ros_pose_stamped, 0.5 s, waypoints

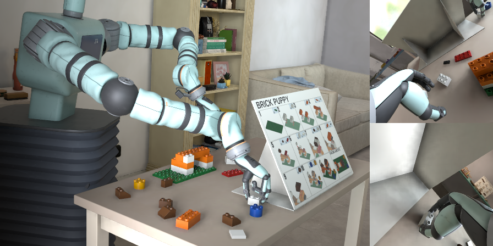R 669 -283 21, 0 -1 -100, 90 -44 0, 15, tips 13 19 104, 13 58 105, 6 37 57. L 500 105 101, 0 0 -100, -100 8 0, 46, tips 12 -10 104, 17 -68 105, 3 -68 105. Base. Camera 658 -1454 467, -15 96 -22, 99 17 5
right_pose: {position: {x: 0.6686, y: -0.2827, z: 0.0210}, orientation: {x: 0.848, y: 0.529, z: -0.003, w: 0.002}}
right_gripper: {position: 0.0154}
right_thumb: {thumb_x: 0.0127, thumb_y: 0.0194, thumb_z: 0.1042}
right_index: {index_x: 0.0133, index_y: 0.0580, index_z: 0.1049}
right_middle: {middle_x: 0.0055, middle_y: 0.0369, middle_z: 0.0571}
left_pose: {position: {x: 0.5001, y: 0.1049, z: 0.1014}, orientation: {x: -0.679, y: 0.734, z: 0.000, w: 0.000}}
left_gripper: {position: 0.0460}
left_thumb: {thumb_x: 0.0123, thumb_y: -0.0097, thumb_z: 0.1040}
left_index: {index_x: 0.0173, index_y: -0.0682, index_z: 0.1051}
left_middle: {middle_x: 0.0033, middle_y: -0.0684, middle_z: 0.1045}
base: {forward: 0.0000, left: 0.0000, turn_left: 0.000}

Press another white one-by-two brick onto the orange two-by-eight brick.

right_pose: {position: {x: 0.6142, y: -0.2496, z: 0.0678}, orientation: {x: 0.758, y: 0.653, z: -0.003, w: 0.002}}
right_gripper: {position: 0.0005}
right_thumb: {thumb_x: 0.0139, thumb_y: 0.0361, thumb_z: 0.1001}
right_index: {index_x: 0.0152, index_y: 0.0416, index_z: 0.1001}
right_middle: {middle_x: 0.0055, middle_y: 0.0369, middle_z: 0.0545}
left_pose: {position: {x: 0.5000, y: 0.1044, z: 0.1016}, orientation: {x: -0.680, y: 0.733, z: 0.001, w: 0.001}}
left_gripper: {position: 0.0457}
left_thumb: {thumb_x: 0.0119, thumb_y: -0.0088, thumb_z: 0.1040}
left_index: {index_x: 0.0173, index_y: -0.0683, index_z: 0.1051}
left_middle: {middle_x: 0.0032, middle_y: -0.0686, middle_z: 0.1046}
base: {forward: 0.0000, left: 0.0001, turn_left: 0.000}
